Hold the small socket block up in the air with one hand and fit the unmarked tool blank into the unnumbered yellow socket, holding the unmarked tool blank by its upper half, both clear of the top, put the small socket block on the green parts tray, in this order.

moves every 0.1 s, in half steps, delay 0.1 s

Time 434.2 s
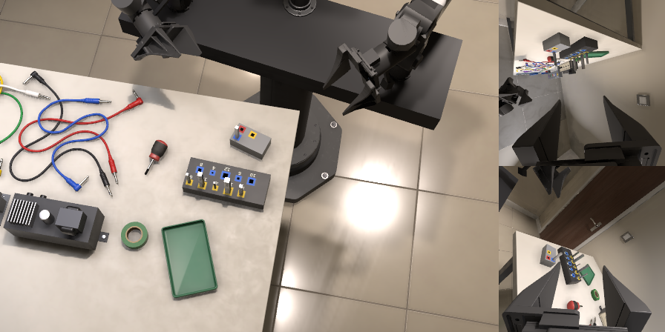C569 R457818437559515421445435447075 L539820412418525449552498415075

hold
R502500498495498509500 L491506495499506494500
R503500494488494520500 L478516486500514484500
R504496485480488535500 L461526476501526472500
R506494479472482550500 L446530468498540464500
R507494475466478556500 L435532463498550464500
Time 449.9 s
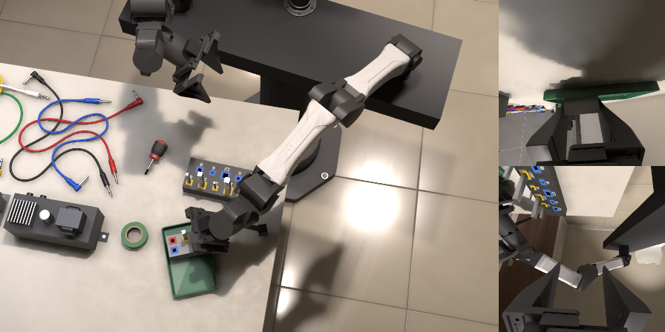C569 R473810414580554474533496594075 L459862341421558481523500403049

hold
L499506492
hold
hold
hold
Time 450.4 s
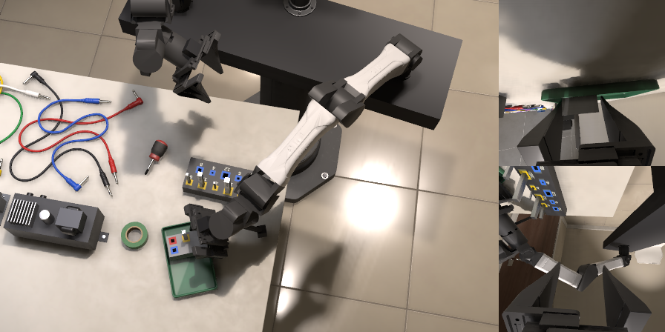C569 R473810414580554474533496594075 L459862340420557480523499403065

L508498499
L519474504502500498500
L531444508
L537406508500502500500
L539386505498502502509
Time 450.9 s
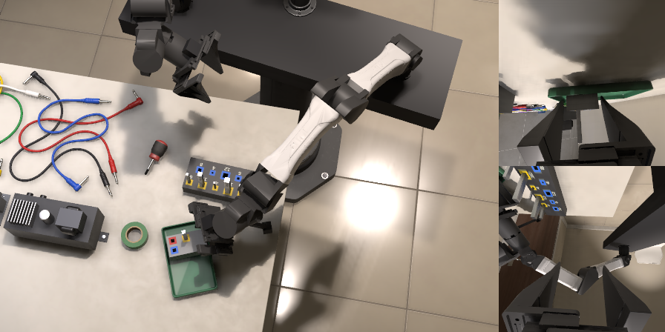C569 R473810414580554474533496594075 L463859342422560482524501403065

L537386504
L535404506
L533422508
L527446509
L519470508
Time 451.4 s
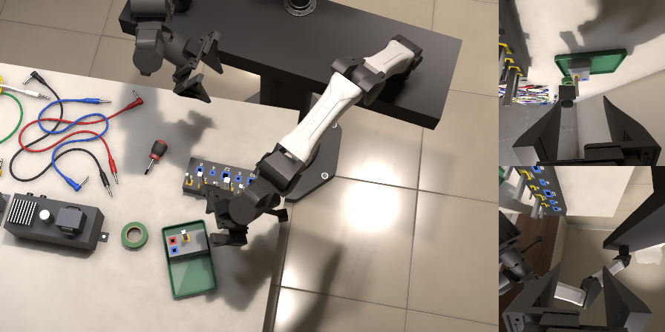C569 R473810414580554474533496594075 L471838343421558481523500403074

hold
hold
L504486502498500502500
hold
L504484500
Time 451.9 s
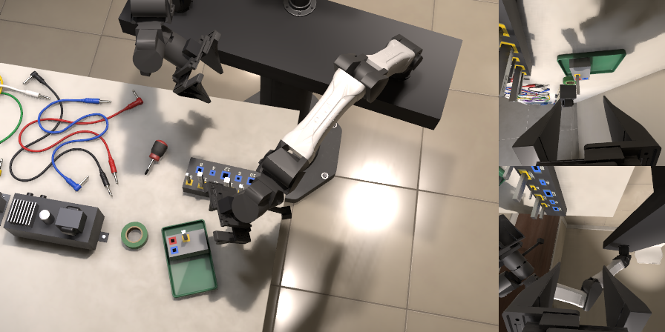C569 R473810414580554474533496594075 L472837344421559482523501403074

hold
hold
hold
hold
hold
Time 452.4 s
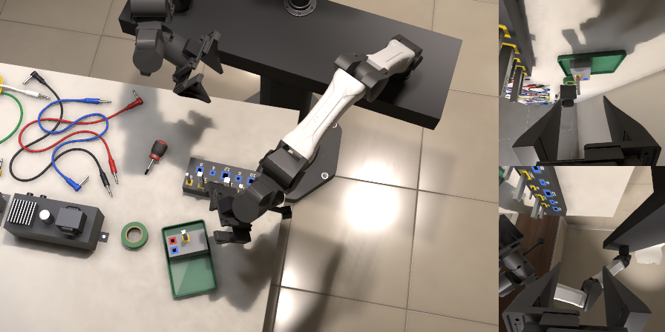C569 R473810414580554474533496594075 L472838344421559482523501403074

hold
hold
hold
hold
hold
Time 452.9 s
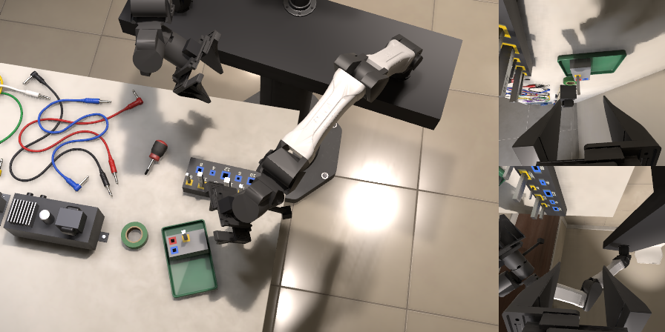C569 R473810414580554474533496594075 L472837344421559482523501403074

done
